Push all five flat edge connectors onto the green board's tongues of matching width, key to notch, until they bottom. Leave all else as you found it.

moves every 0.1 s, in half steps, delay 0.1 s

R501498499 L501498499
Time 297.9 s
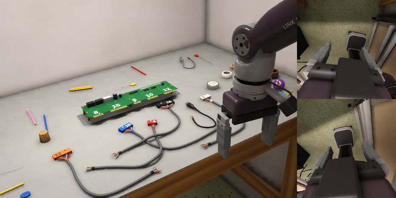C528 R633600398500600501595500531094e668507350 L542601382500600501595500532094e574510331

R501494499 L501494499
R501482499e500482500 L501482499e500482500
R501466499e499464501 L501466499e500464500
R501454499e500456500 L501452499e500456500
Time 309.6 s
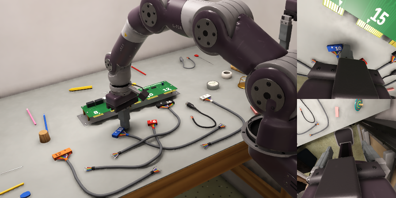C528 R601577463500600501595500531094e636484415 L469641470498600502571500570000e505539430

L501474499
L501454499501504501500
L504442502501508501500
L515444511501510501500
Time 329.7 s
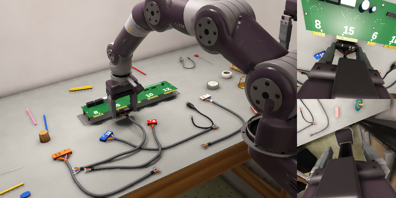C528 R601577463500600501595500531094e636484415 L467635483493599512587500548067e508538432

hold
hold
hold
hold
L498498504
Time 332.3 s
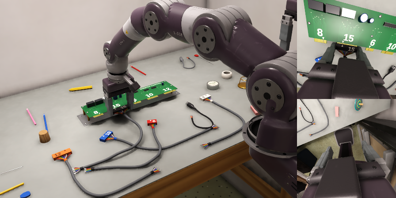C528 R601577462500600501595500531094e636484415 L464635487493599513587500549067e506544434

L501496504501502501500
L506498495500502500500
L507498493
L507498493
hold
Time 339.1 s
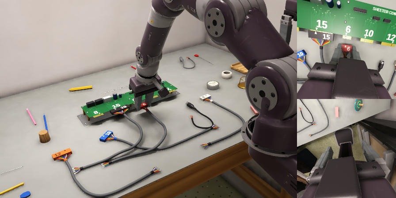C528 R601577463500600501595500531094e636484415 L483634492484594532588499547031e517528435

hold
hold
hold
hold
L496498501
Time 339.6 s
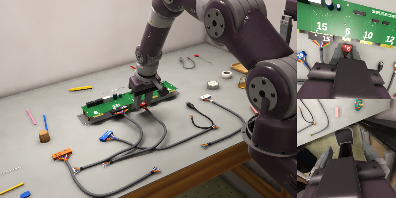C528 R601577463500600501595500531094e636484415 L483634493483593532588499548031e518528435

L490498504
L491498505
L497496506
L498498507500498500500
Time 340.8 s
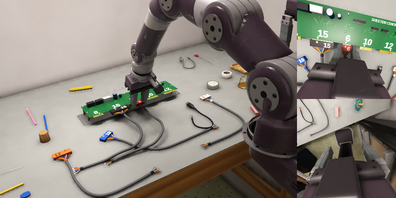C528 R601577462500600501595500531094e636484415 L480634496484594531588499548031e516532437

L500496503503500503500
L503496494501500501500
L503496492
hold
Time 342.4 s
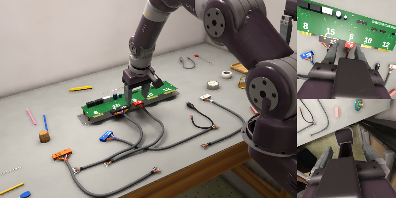C528 R601577463500600501595500531094e636484415 L477626492482594530584499554062e516526433

L449492424497466497500
L447498421496466496500
L445504417494464497500
L447508421494464497500
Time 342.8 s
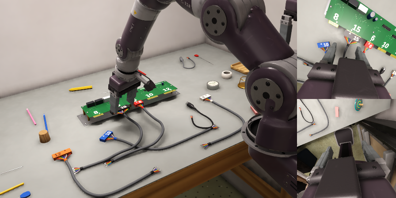C528 R601577463500600501595500531094e636484415 L466625475478595523568498573062e511522426

L453514429494468497500
L461518440496474498500
L473516456497480500500
L487510474497488500500
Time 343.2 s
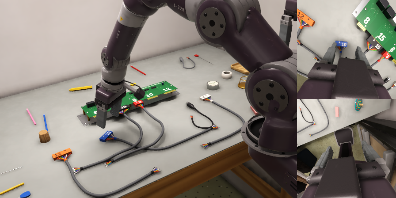C528 R601577463500600501595500531094e636484415 L456629461476596515550499587062e505522421

L493504487
L499498496499498501500
hold
hold
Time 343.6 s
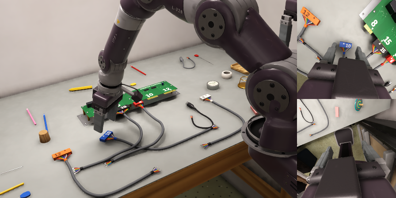C528 R601577463500600501595500531094e636484415 L454630459475596513546500589062e504524420

hold
L503504497
L503512497
L503524497
L503534497
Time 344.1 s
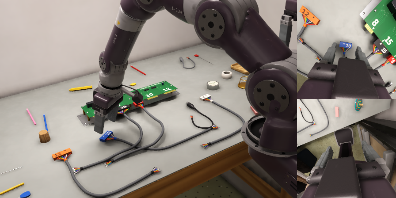C528 R601577463500600501595500531094e636484415 L454632458475596513546500589062e503525421

L503534497
L503528497
L503520497
L503512497
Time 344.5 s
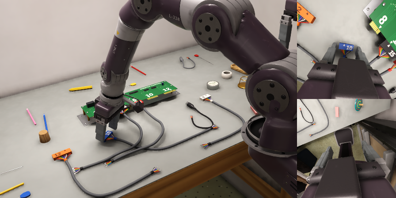C528 R601577463500600501595500531094e636484415 L454639458475596513546500589062e502530422

L503506497
hold
hold
L501496499501500499460
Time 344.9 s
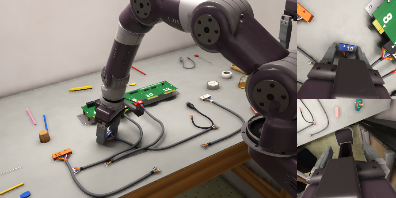C528 R601577463500600501595500531094e636484415 L454641458475596513546500589062e501531423

L501496499501500499460
L503498500501500501460
L503498500501500501490
L503498500500500500490
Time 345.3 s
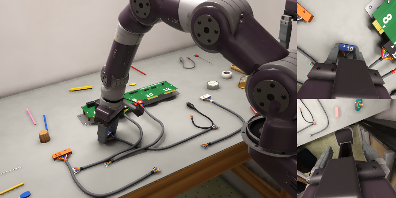C528 R601577463500600501595500531094e636484415 L454641458475596513546500589047e501531422

L501498499500500500490
hold
hold
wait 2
L501488499
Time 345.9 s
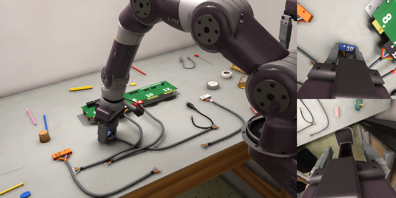C528 R601577463500600501595500531094e636484415 L454641458475596513546499589047e501531422

L501476499
L503458500500504500500
L504442502500510500500
L514432509499514499500
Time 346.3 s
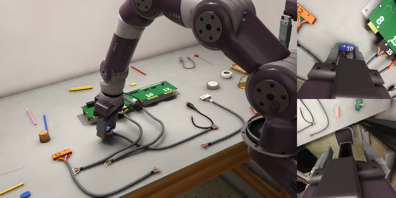C528 R601577463500600501595500531094e636484415 L454635458475596514548499588047e502528421

L526434519499516499500
L542452534500518500500
L559472546500518500500
L571486557499520499500
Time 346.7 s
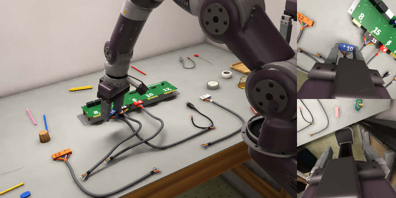C528 R601577463500600501595500531094e636484415 L461623464477596517559500581047e508519420

L577494563499522499500
L578496564500522500500
L581498564500522500500
L581498564501522499500
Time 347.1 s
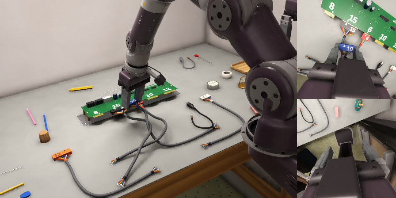C528 R601577463500600501595500531094e636484415 L477623478480596519571501570047e516518427

L580500563500522497500
L574506557500520497500
L562512549501518499500
L544526533501514499500
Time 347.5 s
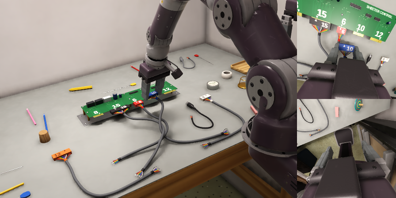C528 R601577463500600501595500531094e636484415 L494624492484596522582500558047e525520434

L525538518501512499500
L506540516500512500500
L494536517500510500500
L489520518
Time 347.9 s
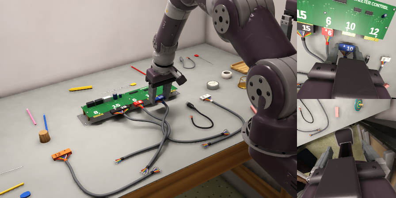C528 R601577463500600501595500531094e636484415 L498632497487596523587500549047e526527439

L491504517
L497498508
hold
hold
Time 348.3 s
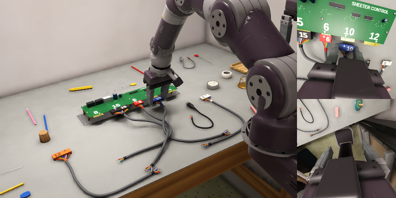C528 R601577463500600501595500531094e636484415 L496634500487596523588500548047e525531441

hold
hold
L497496506503500500500
L494496511
L494498511
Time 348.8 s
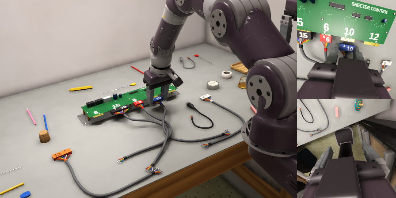C528 R601577463500600501595500531094e636484415 L496634500487596524588500548047e525531441

L494498511
L494496514503500500500
L492496518504500502500
L488496522506500503500
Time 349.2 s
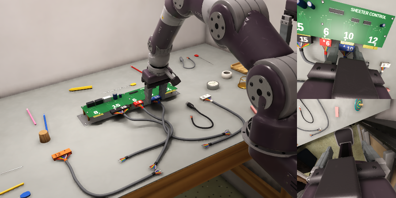C528 R601577463500600501595500531094e636484415 L494634503488596524588499548047e524533441

L488496525507500505500
hold
L492494518
hold
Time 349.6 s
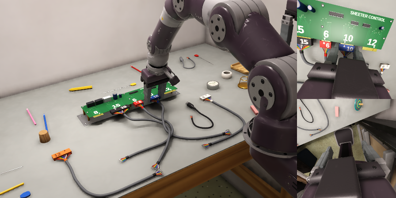C528 R601577462500600501595500531094e636484415 L494634504487596525588500548047e524535442

hold
L497496506504500502500
L503498494503500500500
L505498493
L505498493500500500500
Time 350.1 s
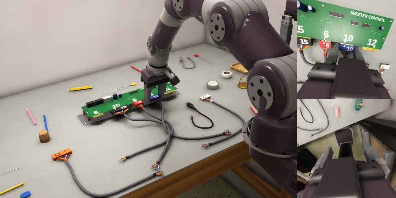C528 R601577463500600501595500531094e636484415 L494634504487596525588499548047e524534442

hold
hold
L503496497500500500500
hold
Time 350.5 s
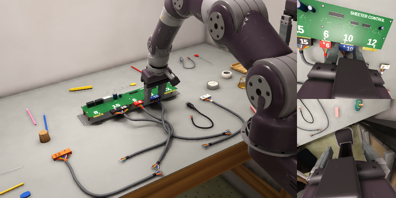C528 R601577463500600501595500531094e636484415 L494634504487596526588499548047e524534441

hold
hold
L501498499
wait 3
L501498499500500500511
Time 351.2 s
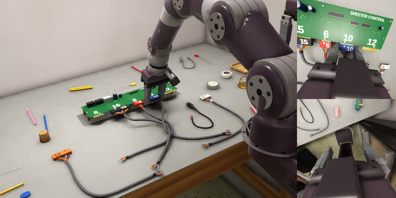C528 R601577463500600501595500531094e636484415 L494634504487596526588499548047e524534441

hold
hold
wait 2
L502492496
L503484494
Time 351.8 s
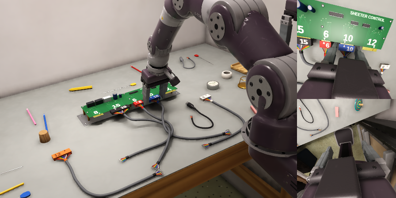C528 R601577463500600501595500531094e636484415 L494634504487596526588499548058e524534441

L509474495
L516462499500500500496
L534464504500498500500
L556474511
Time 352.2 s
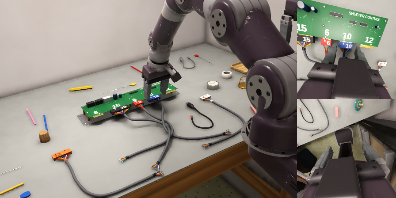C528 R601577463500600501595500531094e636484415 L495629503487596526588499548054e526530440

L576486514501498501500
L587492515503496503500
L594496517503496503500
L596500515504498502500
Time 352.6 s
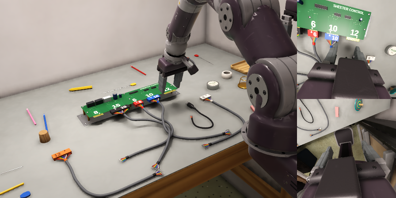C528 R601577463500600501595500531094e636484415 L510625507485595527587500550054e535525441

L594502517504498502500
L590506515503496500500
L580508513503496500500
L567510511
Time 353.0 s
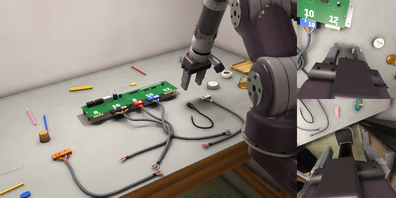C528 R601577463500600501595500531094e636484415 L531626511482594528585500553054e548526443

L549510506501500501500
L531508504
L515504502501500499500
L504500499
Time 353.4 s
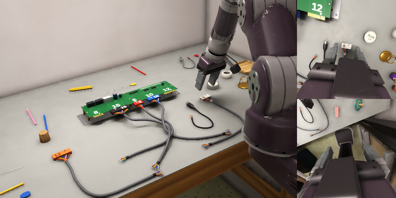C528 R601577463500600501595500531094e636484415 L542629513481594529585501553054e555528445

hold
hold
hold
hold
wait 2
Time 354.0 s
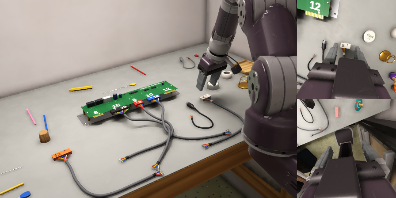C528 R601577463500600501595500531094e636484415 L543629513482594530585500553054e555528445

hold
L500506497501500501500
L500514497
L502526496
L502536496501498501500
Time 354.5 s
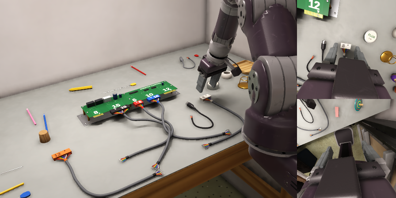C528 R601577463500600501595500531094e636484415 L542631513481593530584500554054e555530445

L500536497
L500532497
L500522497
L500514497
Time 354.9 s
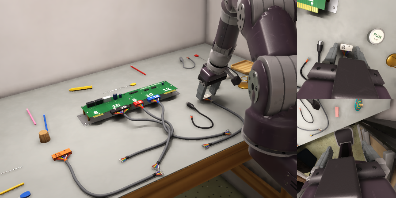C528 R601577463500600501595500531094e636484415 L542639513480593530584500554054e555535447

L501506499
hold
hold
L500498497501500501460
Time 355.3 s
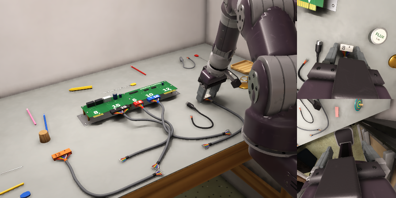C528 R601577463500600501595500531094e636484415 L542641513480593530584500554054e555537447

L500498497501500501460
L501498499500500500461
hold
hold
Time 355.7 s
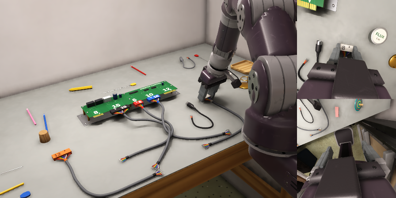C528 R601577463500600501595500531094e636484415 L542641513480593530584500554039e555537447

hold
L501486499
L501472499
L500452497
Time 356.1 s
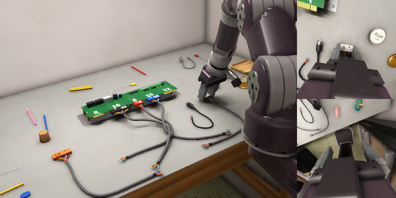C528 R601577463500600501595500531094e636484415 L543639513480593531584500554039e555536447

L497434497500502500500
L490412495
L481400491
L464402482
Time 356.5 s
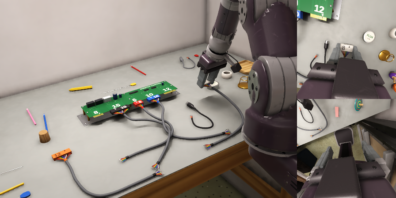C528 R601577463500600501595500531094e636484415 L541623512480593532585500553039e555526443

L446414474497502500500
L429432467
L415450461
L406468457500500500500
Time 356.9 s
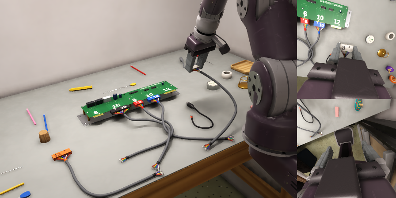C528 R601577463500600501595500531094e636484415 L528606506481593531585500552039e548512434

L403484454500502500500
L403494454
L400496453
L400498453499500501500
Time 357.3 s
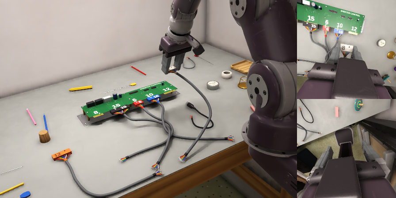C528 R601577463500600501595500531094e636484415 L507604496482593532586499551039e538507428

L403498454499502501500
L403498454
L403498454
L403502454500500500500
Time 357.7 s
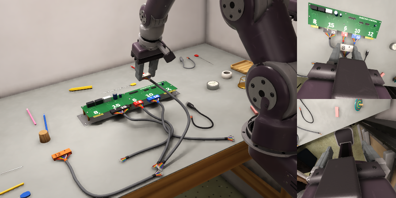C528 R601577463500600501595500531094e636484415 L485604486482593532587500550039e526507423

L404506455500502500500
L406516457
L410532458
L424552464500500503500
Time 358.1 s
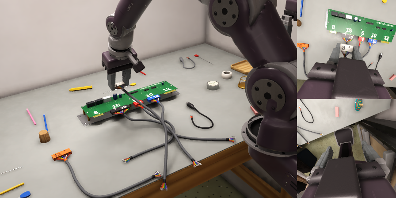C528 R601577463500600501595500531094e636484415 L464607477483593532587499549039e514511418

L439572469500502503500
L463586480
L482590489
L491574502
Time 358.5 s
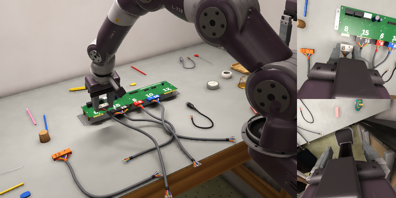C528 R601577463500600501595500531094e636484415 L452624471483593532588499548039e503523419

L495552513500502500500
L496528520
L495508521
hold
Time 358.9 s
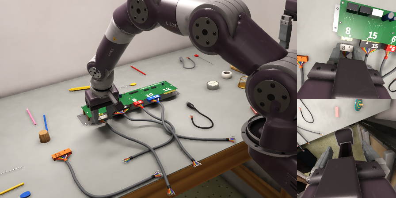C528 R601577463500600501595500531094e636484415 L450634474484593532588499547039e499534422

L500496503
hold
hold
hold
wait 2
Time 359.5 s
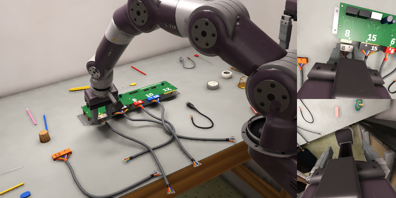C528 R601577463500600501595500531094e636484415 L449634475484593532588499547039e499535423

L506496500
hold
L503498500
hold
hold
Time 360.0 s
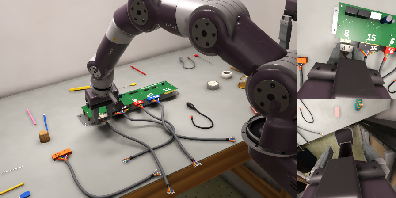C528 R601577463500600501595500531094e636484415 L450634475483593532588499547039e499535423

L499496496
L495496494
L494498497
L497498503
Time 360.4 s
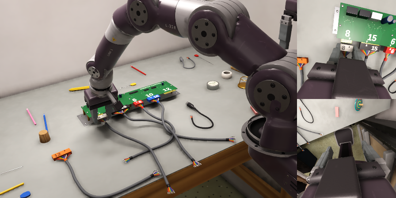C528 R601577463500600501595500531094e636484415 L449634475484593532588499547039e499535422

L497496508500500503500
L495496510
L495498513501500501500
L494498517
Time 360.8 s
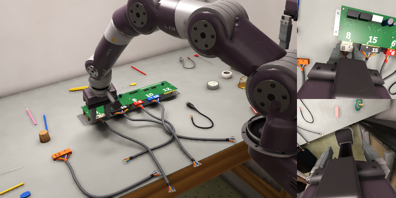C528 R601577462500600501595500531094e636484415 L447634476483593531588500547039e499537423

L491498522504500502500
L489498524506500503500
L491498519
hold
